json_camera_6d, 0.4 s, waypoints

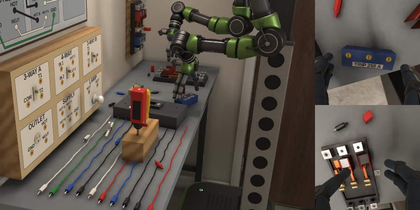R 74 -252 2059, -6 92 39, 37 -34 86, 65, tips 0 -42 145, 12 41 147, -12 40 147. L 127 -55 1696, -5 93 37, 63 -26 73, 126, tips 0 75 146, 12 -74 146, -12 -74 147. Base. Camera 1492, 4 -93 -38
{"right": {"position": [0.074, -0.252, 2.059], "rotation": [-0.927, -0.192, 0.322, 0.370, -0.341, 0.864], "gripper": 0.065, "thumb": [0.000, -0.042, 0.145], "index": [0.012, 0.041, 0.147], "middle": [-0.012, 0.040, 0.147]}, "left": {"position": [0.127, -0.055, 1.696], "rotation": [-0.772, -0.268, 0.576, 0.634, -0.260, 0.729], "gripper": 0.126, "thumb": [0.000, 0.075, 0.146], "index": [0.012, -0.074, 0.146], "middle": [-0.012, -0.074, 0.147]}, "base": [0.000, 0.000, 0.000]}

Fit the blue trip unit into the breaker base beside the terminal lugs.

{"right": {"position": [0.075, -0.253, 2.059], "rotation": [-0.927, -0.192, 0.323, 0.372, -0.343, 0.862], "gripper": 0.065, "thumb": [0.000, -0.042, 0.145], "index": [0.012, 0.041, 0.147], "middle": [-0.012, 0.040, 0.146]}, "left": {"position": [0.126, -0.036, 1.703], "rotation": [-0.772, -0.268, 0.576, 0.634, -0.260, 0.729], "gripper": 0.126, "thumb": [0.000, 0.072, 0.147], "index": [0.012, -0.070, 0.148], "middle": [-0.012, -0.072, 0.147]}, "base": [0.000, 0.000, 0.000]}
